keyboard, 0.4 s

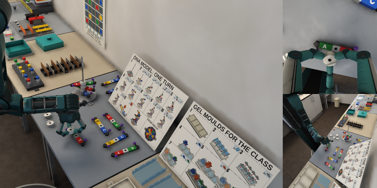R -246 983 949, 0 100 0, 39 0 -92, 28, tips 0 -24 135, 19 11 135, -19 11 135. Base. Camera 1016, 5 61 79, 100 -8 0

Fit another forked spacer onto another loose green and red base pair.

> d21 f7 s2 k1 e1 x15 thumb 0 8 -5 index -10 -6 -8 middle 10 -6 -8
